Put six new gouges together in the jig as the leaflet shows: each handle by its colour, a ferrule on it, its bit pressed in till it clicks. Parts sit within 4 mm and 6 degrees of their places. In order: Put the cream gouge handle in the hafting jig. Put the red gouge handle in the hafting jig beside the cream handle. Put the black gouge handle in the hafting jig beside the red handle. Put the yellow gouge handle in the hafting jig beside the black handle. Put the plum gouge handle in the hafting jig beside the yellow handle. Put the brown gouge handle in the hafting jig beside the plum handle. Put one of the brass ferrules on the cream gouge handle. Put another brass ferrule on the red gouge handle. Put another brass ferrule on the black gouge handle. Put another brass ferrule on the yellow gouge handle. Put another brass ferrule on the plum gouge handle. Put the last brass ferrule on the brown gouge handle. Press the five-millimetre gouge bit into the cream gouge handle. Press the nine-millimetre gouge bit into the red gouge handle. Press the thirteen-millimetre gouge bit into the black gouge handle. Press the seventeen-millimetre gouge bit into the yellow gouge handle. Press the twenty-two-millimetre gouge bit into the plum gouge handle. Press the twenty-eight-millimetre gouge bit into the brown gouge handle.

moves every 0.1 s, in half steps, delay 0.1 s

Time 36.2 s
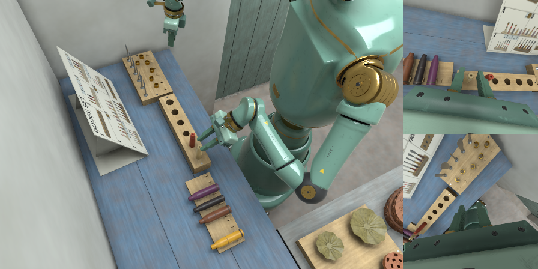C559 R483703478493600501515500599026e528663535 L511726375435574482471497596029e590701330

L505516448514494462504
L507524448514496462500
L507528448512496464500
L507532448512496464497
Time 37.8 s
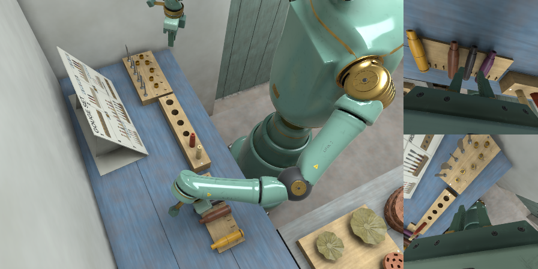C559 R483703478493600501515500599026e528663535 L517748334530594516456499590031e572686327

hold
hold
hold
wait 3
L503512503500502500500
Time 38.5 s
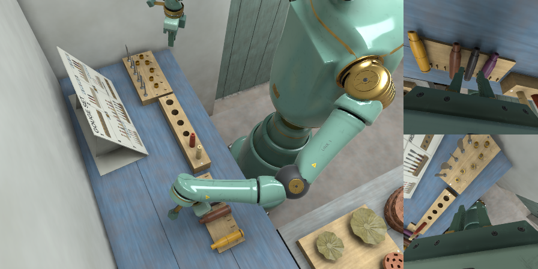C559 R483703478493600501515500599026e528663535 L517749334532593516455500589031e571686328

L509526506
L512538509
L514540508
L513534505
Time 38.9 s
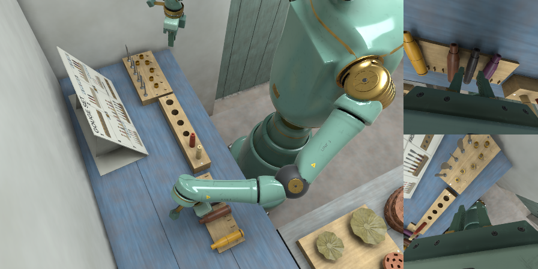C559 R483703478493600501515500599026e528663535 L519754335532593516456500590031e572688329

L509526504
L506514502500502500500
L502504501
hold
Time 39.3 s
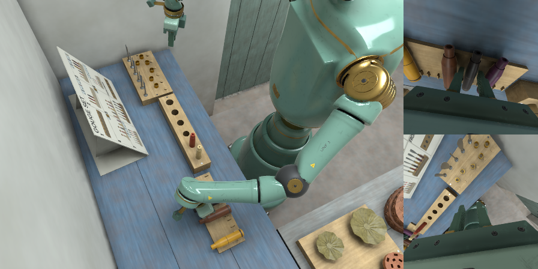C559 R483703478493600501515500599026e528663535 L521760336532593516456500590031e573691331

L500498500500500500469
hold
hold
hold
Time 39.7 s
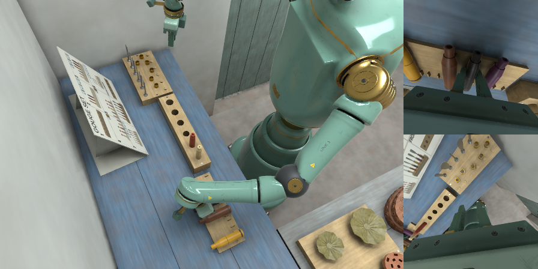C559 R483703478493600501515500599026e528663535 L521759335532593516457500590023e573690331

L500496500
L500484500
L499468504499500502500
L496448514497500510500
L491436525495502517500
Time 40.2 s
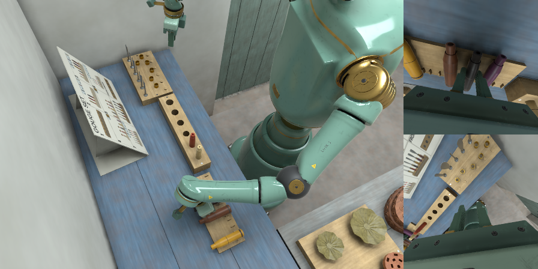C559 R483703478493600501515500599026e528663535 L520756336532594515457500590023e574690329

L488438538491504525500
L485446550490504529500
L484450554491504533500e524508488
L482450553491504535500
